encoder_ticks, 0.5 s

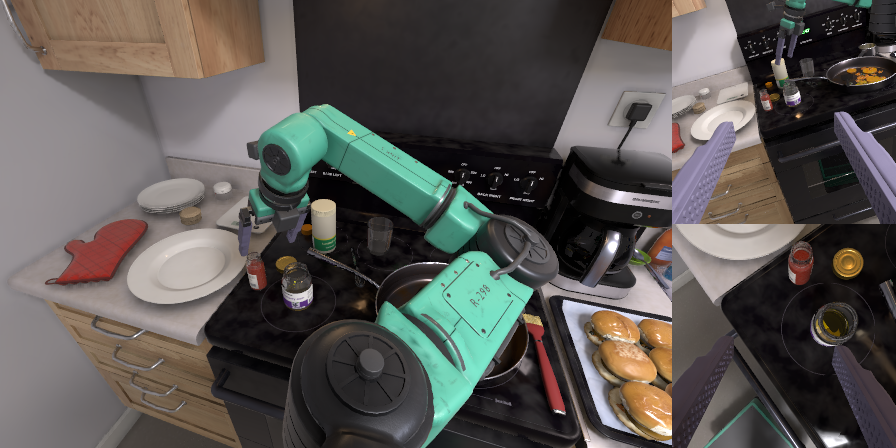R joints 100 134 -74 116 -95 89 30, 258 -513 1165, 34 -28 -90, -74 -66 -8, 80. L joints 108 61 -114 88 0 80 -105, 423 83 1298, -27 -95 -18, -94 30 -15, 80. Torso joints 860. Camera 66 -88 1511, 13 -82 -56, -99 -16 0
3181,3572,1207,3372,968,3059,2388,80,3282,2738,749,3045,2047,2960,858,80,860

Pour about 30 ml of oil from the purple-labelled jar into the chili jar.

3102,3537,1126,3415,788,3011,2681,80,3282,2737,749,3045,2047,2960,858,80,860
